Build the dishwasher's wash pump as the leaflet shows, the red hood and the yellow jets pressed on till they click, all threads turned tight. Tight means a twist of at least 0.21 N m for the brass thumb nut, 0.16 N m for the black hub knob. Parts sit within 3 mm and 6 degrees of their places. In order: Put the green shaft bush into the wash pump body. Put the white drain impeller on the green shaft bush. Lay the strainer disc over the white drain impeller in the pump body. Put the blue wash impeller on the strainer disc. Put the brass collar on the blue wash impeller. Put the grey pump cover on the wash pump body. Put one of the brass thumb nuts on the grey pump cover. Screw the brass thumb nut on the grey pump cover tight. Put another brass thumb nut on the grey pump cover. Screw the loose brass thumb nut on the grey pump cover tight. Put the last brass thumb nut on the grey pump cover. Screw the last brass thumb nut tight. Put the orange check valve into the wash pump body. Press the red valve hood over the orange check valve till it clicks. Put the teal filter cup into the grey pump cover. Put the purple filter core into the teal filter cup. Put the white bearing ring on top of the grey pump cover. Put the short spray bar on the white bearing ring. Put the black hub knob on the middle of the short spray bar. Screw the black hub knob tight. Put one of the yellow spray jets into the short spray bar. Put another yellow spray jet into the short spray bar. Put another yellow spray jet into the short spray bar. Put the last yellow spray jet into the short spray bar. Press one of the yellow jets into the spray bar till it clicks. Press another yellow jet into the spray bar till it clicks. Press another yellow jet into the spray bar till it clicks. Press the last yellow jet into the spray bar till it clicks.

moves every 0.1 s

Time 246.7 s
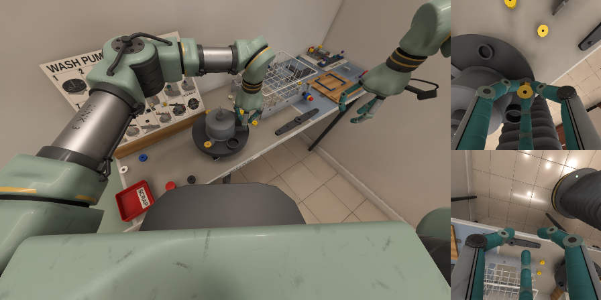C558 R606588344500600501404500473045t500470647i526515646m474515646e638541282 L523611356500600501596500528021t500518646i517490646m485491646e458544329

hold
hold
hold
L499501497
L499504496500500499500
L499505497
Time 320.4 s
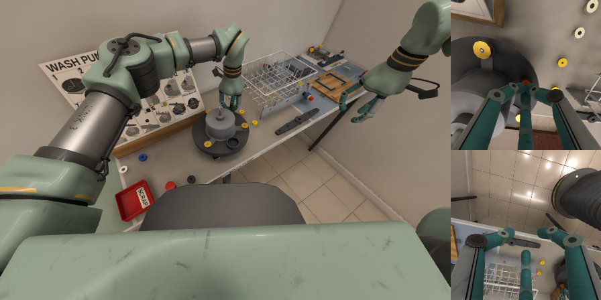C558 R606587344500600501404500473045t500470647i526515646m474515646e638541282 L509611375500600500531500595000t500507647i507496647m493496648e455545330

L499513498t500491495i489507493m511507493
L499516498t500487493i484509490m516510490
L500515498
L499510499
L499500499
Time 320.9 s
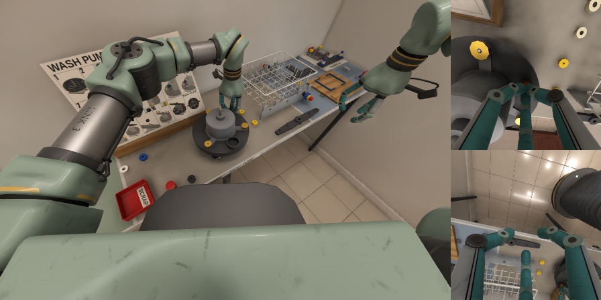C558 R606587345500600501404500473045t500470647i526515646m474515646e638541283 L510613376501600500531500595000t500506647i507496647m494496647e455546331

L499491499
L499482499
L499476498
L498482497
hold
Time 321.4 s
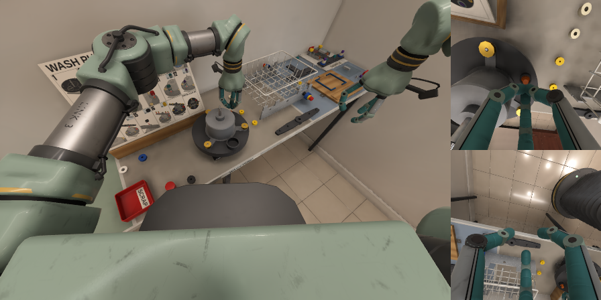C558 R606587344500600501404500473045t500470647i526515646m474515646e638541282 L509607375500600500531500595000t500506647i506496647m494496647e455542329

L499497498
hold
hold
Lt500491495i489507493m512508492
R497497498t500501500i499499500m501499500 L499497498t500495497i493504496m507504495
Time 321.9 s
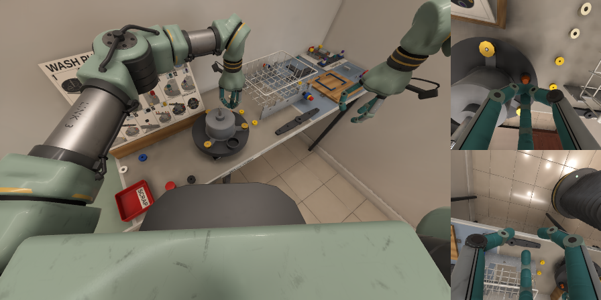C558 R606588344500600501404500473045t500470647i526515646m474515646e638541282 L509607375500600500531500595000t500506647i506496647m494496647e455542329

R489493494t500501500m500499500 L498487498t500503499i500500498m500500498
R478487490t500501500 L497474497t500516500i512493500m488493500
R464480486t500499500 L494457494t500523500i519489500m480488500
R456476483t500499500m500501500 L490447489t500520500i518489500m481489500
R460478484i501500500 L483448482i512493500
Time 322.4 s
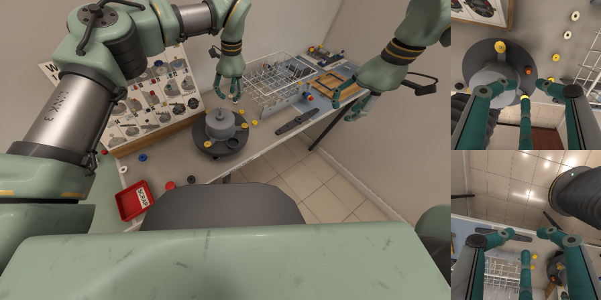C558 R593581339500600501404500473044t500470647i525515646m474515646e636538285 L507591373500600500531500595040t500529647i523486646m476486647e453533328

R470483488 L474457474
R484490493 L465470464i502500500m499500500e452482493
R493495496 L457480456e443490492
R498498498 L451491450
L448498446
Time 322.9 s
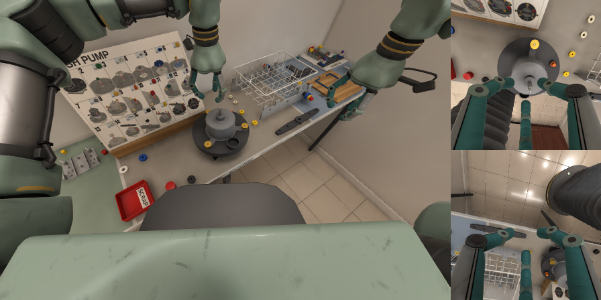C558 R588578337500600501404500473044t500470647i526515646m474515646e635536287 L490580356501600501531499595045t500531646i527485646m474485646e429524324

L449505447
L455510453
L469516467
L483519482
L494514493
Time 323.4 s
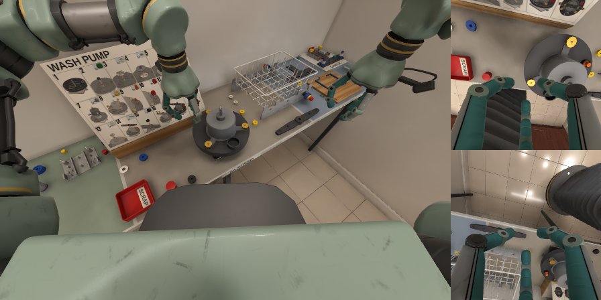C558 R588578338500600501404500473044t500470647i526515646m474515646e636537288 L475586340501600500531499595045t500531646i527485646m474485646e408528318

L498507497
hold
hold
hold
hold
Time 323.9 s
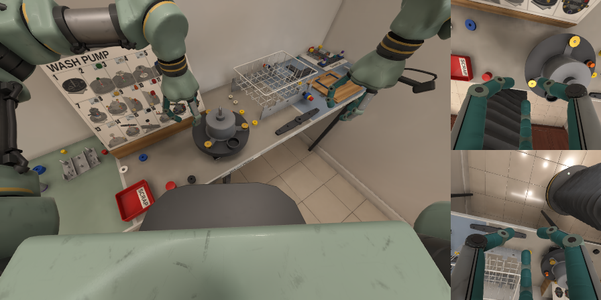C558 R588578337500600501404500473044t500470647i526515646m474515646e635537288 L475588340501600500531500595045t500531646i527485646m474485646e407529318

hold
L499499500
R498499500
L499499500
hold
hold
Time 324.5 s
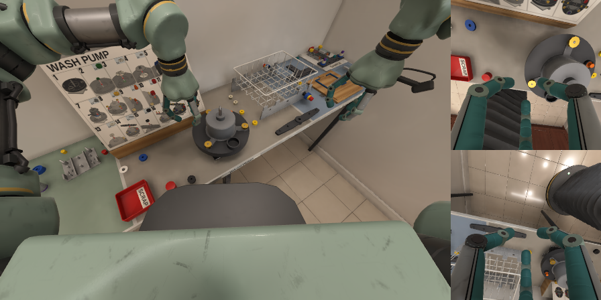C558 R588578338500600501404500473044t500470647i526515646m474515646e635537288 L475588340500600500531500595045t500531646i527485646m474485646e407529318

hold
B500502503
B498507513
B496514528
B493521543
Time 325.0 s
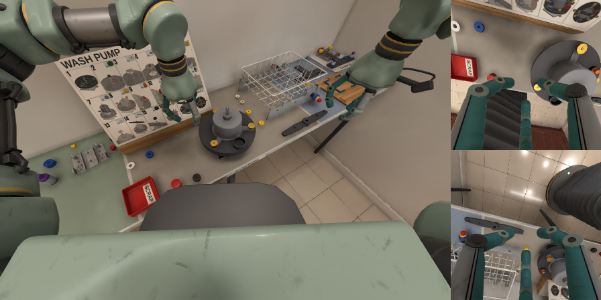C558 R587578337499600501404499473044t500470647i526515646m474515646e635536286 L474588340500600500531500595045t500531646i527485646m474485646e407529319

B491527555
B490531564
B489534570
B488536573
B488536573
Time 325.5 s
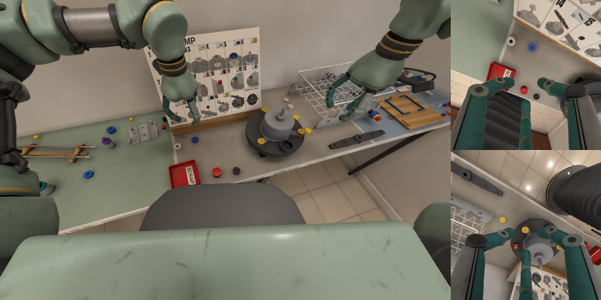C558 R588578337500600501404500473044t500470647i526515646m474515646e635536287 L474588340501600500531500595045t500531646i527485646m474485646e407529317

B488534569
B489530563
B491526554
B494520542
B496514527
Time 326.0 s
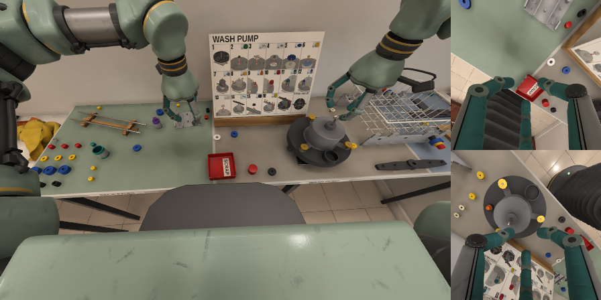C558 R588577338500600501404501473044t500470647i526515646m474515646e638536287 L475588340501600500531500595045t500531646i527485646m474485646e411529319

B498506513
hold
hold
hold
L498499498
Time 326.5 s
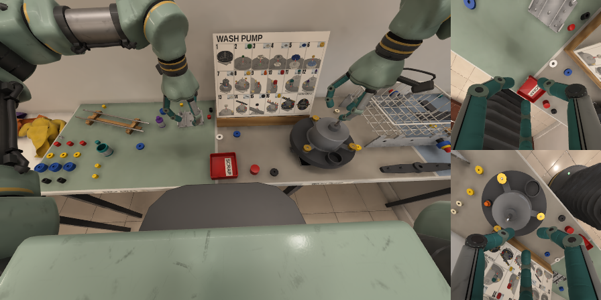C558 R588578338500600501404500473044t500470647i526515646m474515646e634537288 L474588340500600500531500595045t500531646i527485646m474485646e407529317

hold
hold
hold
hold
hold
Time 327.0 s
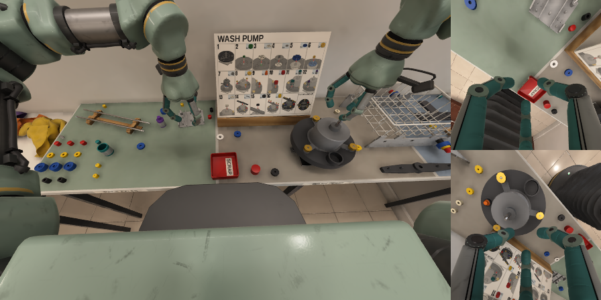C558 R588578338500600501404500473044t500470647i526515646m474515646e635537288 L475588340501600500531500595045t500531646i527485646m474485646e408529318

hold
hold
R490504495500496500500
R481511492500491500500
R467522487500481500500
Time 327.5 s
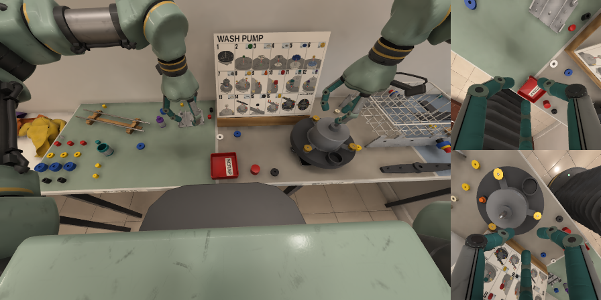C558 R584581336500600501406500467044t500470647i526515646m474515646e635537289 L475588340500600500531500595045t500531646i527485646m474485646e407529318

R457531483500471500500
R448537479500462500500
R445539478500456500500
R443540477500453500500
R443540478499451500500
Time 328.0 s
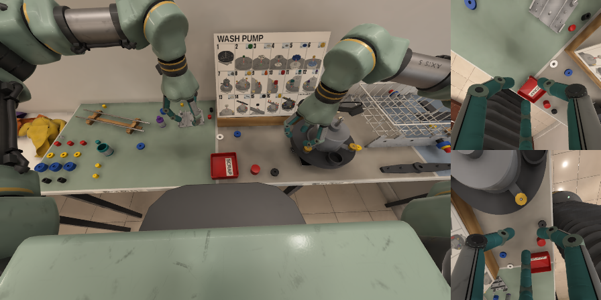C558 R560599327500600501445501416044t500470647i526515646m474515646e627544301 L475588340500600500531500595045t500531646i527485646m474485646e407529318

R443541477499452500500
R445540478500455500500
R449537479500462500500
R456531482500469501500
R468522486500479501500
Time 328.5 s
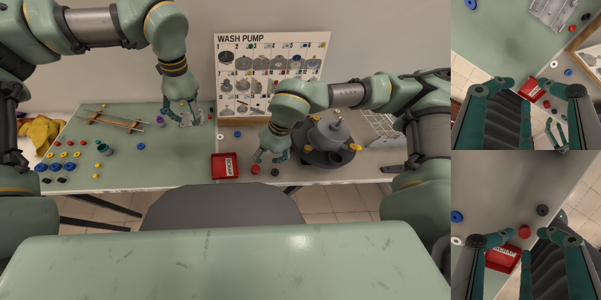C558 R537616318500600500505500400044t500470647i526515646m474515646e608553318 L475588340501600500531500595045t500531646i527485646m474485646e408529317

R479514490500487501500
R488507495500494500500
R494504497500497500500
R498501498
hold
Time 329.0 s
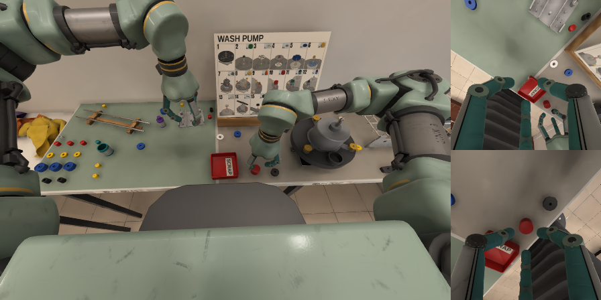C558 R533619317500600500514500401044t500470647i526515646m474515646e602556322 L475588340501600500531500595045t500531646i527485646m474485646e408529317

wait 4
R501499499
hold
hold
hold
R500509498
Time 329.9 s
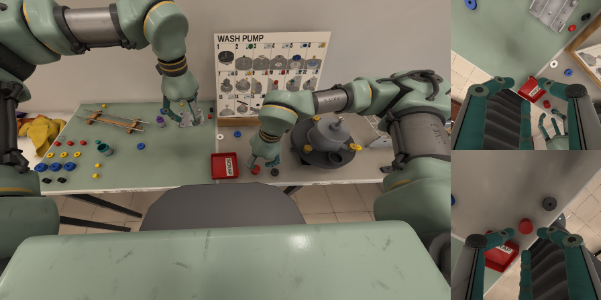C558 R533619317500600500514500401044t500470647i526515646m474515646e602556322 L475588340501600500531500595045t500531646i527485646m474485646e408529317

R500519498
R500527498
R499529499
R499525499
R500519498
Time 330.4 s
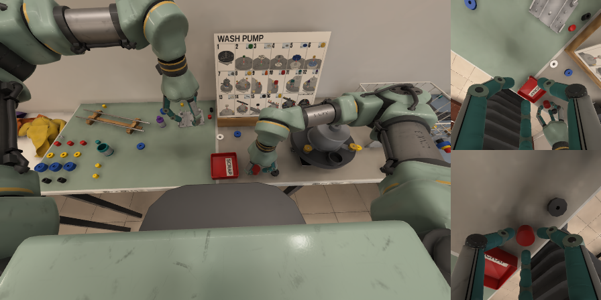C558 R533632316500600500514500401044t500470647i526515646m474515646e602563321 L475588340501600500531500595045t500531646i527485646m474485646e408529317

R500511498
R500506499
hold
R500500499
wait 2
R499500499t500505500i496498500m504497500
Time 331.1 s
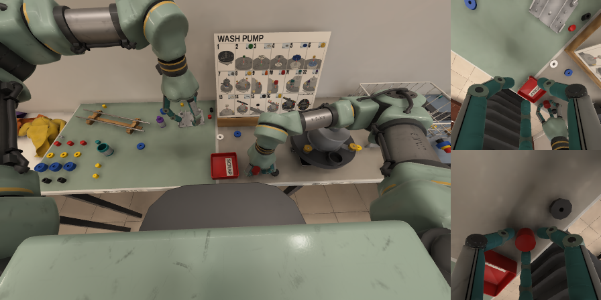C558 R533634316500600500514500401044t500470647i526515646m474515646e602566321 L475588340501600500531500595045t500531646i527485646m474485646e408529317

hold
R499500499t500505500i496498500
Rt500505500i496498500m504498500
Rt500505500i496498500m504498500
R500497499t500505500i496498500m504498500
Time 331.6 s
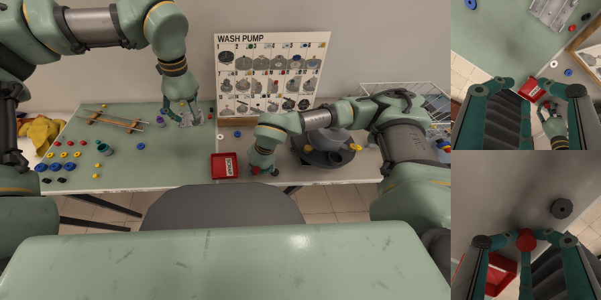C558 R533635316500600500514500401032t500477647i521512647m479512647e602566321 L475588340501600500531500595045t500531646i527485646m474485646e408529317

R500488498t500504498i494497498m506496498
R500475499t500514493i482490490m518489490e501480503
R502461501t500523487i471483481m529483480e504472502
R505451505500501500500t500525486i469482479m532482478e506464500
R511450511500504500500e514465495
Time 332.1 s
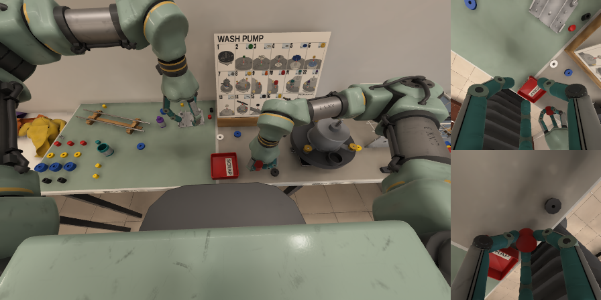C558 R534623317500600500514500401028t500479646i519511646m481511646e603557321 L475588340501600500531500595045t500531646i527485646m474485646e408529317

R519453518500508500500m530482479e519470489
R528458527500512500500e527473482
R536463536500516500500
R544472543500519500500
R549476548500521500500
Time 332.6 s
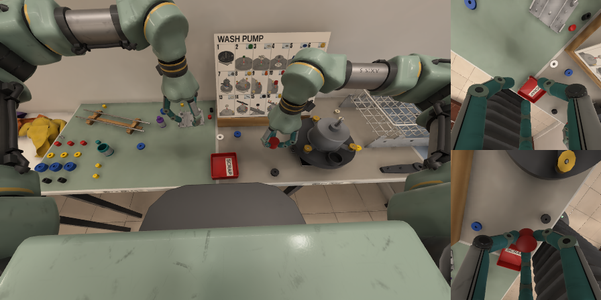C558 R547604331500600500493500400027t500480646i519511646m481511646e615545313 L475588340501600500531500595045t500531646i527485646m474485646e408529318

R552482551500523500500
R553487552500525499500
R554488551500525499500
R555488547501525499500
R557487538501524499500
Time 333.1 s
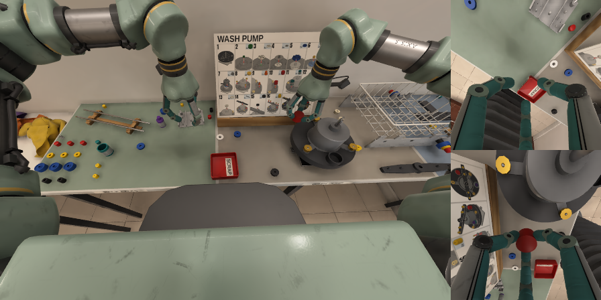C558 R572598355499600499456499410027t500480646i519511646m481511646e622541306 L475588340501600500531500595045t500531646i527485646m474485646e407529317

R559487526501523499500
R562485512501523499500
R563484500501522499500
R562487490500520499500
R558491484500518500500
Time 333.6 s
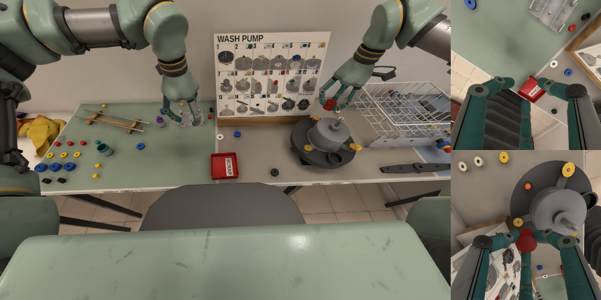C558 R601592360500600500427500431027t500480646i519511646m481511646e630539296 L475588340501600500531500595045t500531646i527485646m474485646e407529317

R549503482500516500500
R540515484500514499500
R529530488500512499500
R519538492500511499500
R509535495500508500500
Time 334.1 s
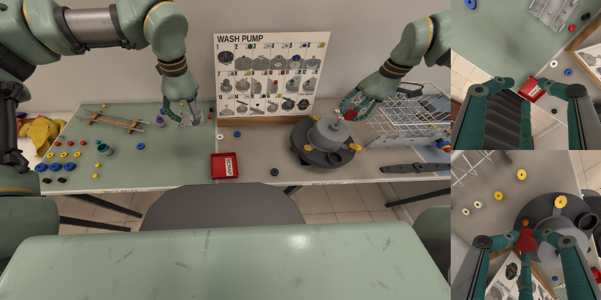C558 R618599355500600500415500448027t500480646i519511646m481511646e637545286 L475588340501600500531500595045t500531646i527485646m474485646e407529318

R503525497500505500500
R500514498
R499507499
hold
hold
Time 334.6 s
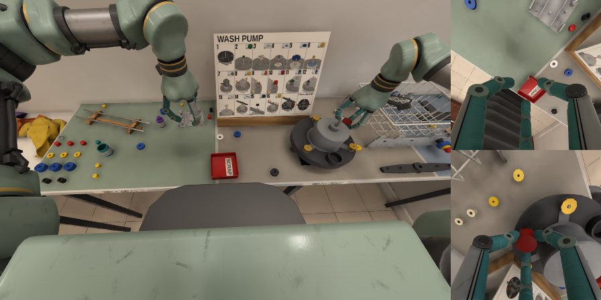C558 R620609354500600499412499453027t500480646i519511646m481511646e637548286 L475588340501600500531500595045t500531646i527485646m474485646e407529317

hold
hold
hold
R498498498
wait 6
Ri470482479m531483479
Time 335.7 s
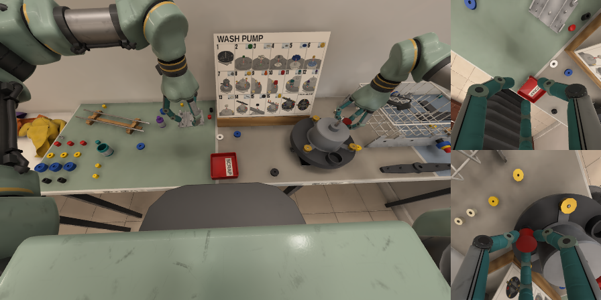C558 R619609354500600499412499453027t500480646i519511646m481511646e637548286 L475588340500600500531500595045t500531646i527485646m474485646e407529317

hold
R498500499
R498504500
R498508500
R498509500
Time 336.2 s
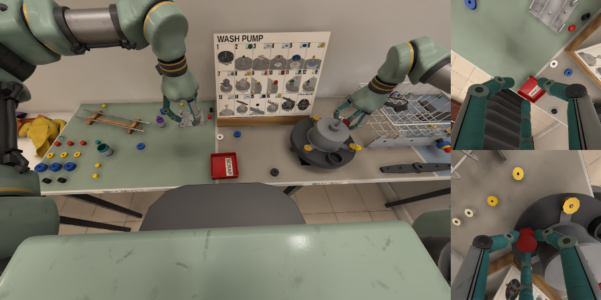C558 R619611354500600499412499453027t500480645i519511646m481512646e637549286 L475588340500600500531500595045t500531646i527485646m474485646e407529317

R498508500501500501500
R498506500
R499504499
R499503498
R500503498
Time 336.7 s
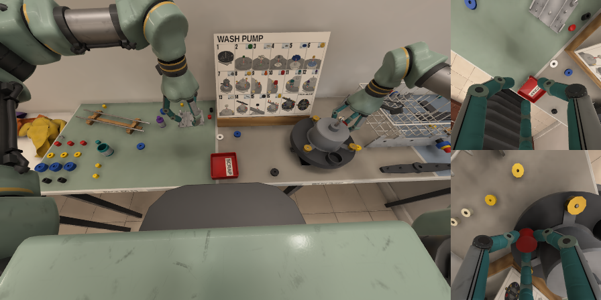C558 R619614355499600500412499453027t500480645i519511645m481512646e637550286 L475588340501600500531500595045t500531646i527485646m474485646e407529318

hold
Rt500523488m531482478
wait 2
R499500498
R499497498
hold
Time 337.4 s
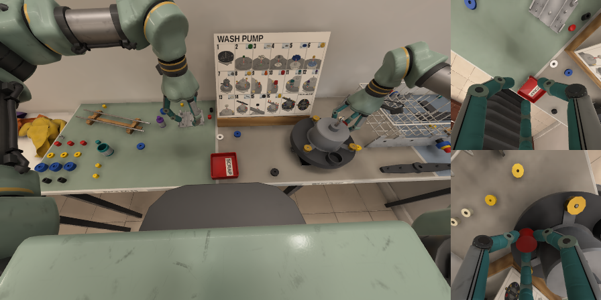C558 R619614355499600500412499453027t500480645i519511645m481512646e637550286 L475588340500600500531500595045t500531646i527485646m474485646e407529318

hold
R499499499t500518491i476485485m525485484
R499501499t500516493i479487488m523487487
R499502499
R499503499t500517492i477486486m524486485
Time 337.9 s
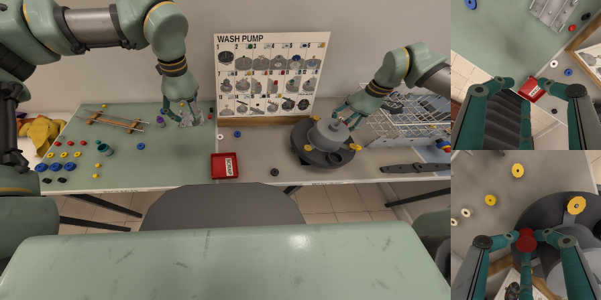C558 R619614355499600500412499453028t500479646i519511646m481511646e638550286 L475588340501600500531500595045t500531646i527485646m474485646e407529318

Rt500520490i474485483m527484482
R500503499t500523488i471483480m530483479
Rt500524487i470483479m531482478
hold
Rt500523488i471482480
hold
R500499498
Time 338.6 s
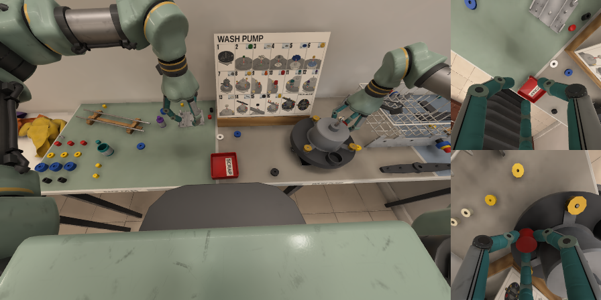C558 R619614355499600500412499453027t500480645i519511645m481511646e638550286 L475588340501600500531500595045t500531646i527485646m474485646e408529318

R500497498
R500497498
R499497497
R499498497t500518491i476486486m526486484
R498500497t500516493i479487488m523487486
